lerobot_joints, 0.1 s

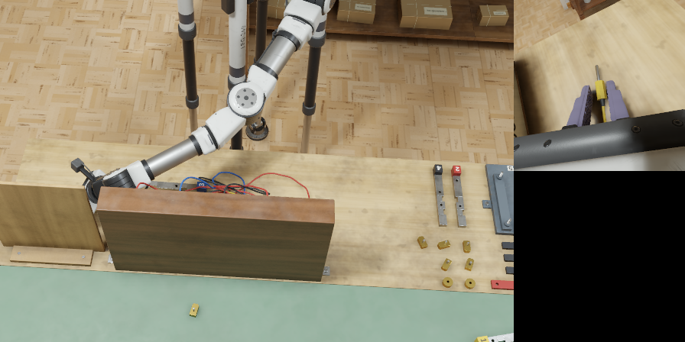R joints 63 73 79 36 69 56 63, 214 -766 25, -60 -39 -70, -54 84 1, 23. Torso joints 679. Base. Camera 1234 -1006 1596, -42 36 -83, 61 79 3
{"j1.pos": 62.7, "j2.pos": 72.8, "j3.pos": 78.8, "j4.pos": 36.2, "j5.pos": 68.8, "j6.pos": 56.2, "j7.pos": 63.5, "grip.pos": 21, "t1.pos": 679.0, "forward.pos": 0.0, "left.pos": 0.0, "turn_left.pos": 0.0}

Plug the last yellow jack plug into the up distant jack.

{"j1.pos": 63.1, "j2.pos": 72.4, "j3.pos": 78.6, "j4.pos": 35.4, "j5.pos": 68.7, "j6.pos": 56.0, "j7.pos": 64.2, "grip.pos": 21, "t1.pos": 679.0, "forward.pos": 0.0, "left.pos": 0.1, "turn_left.pos": 0.0}
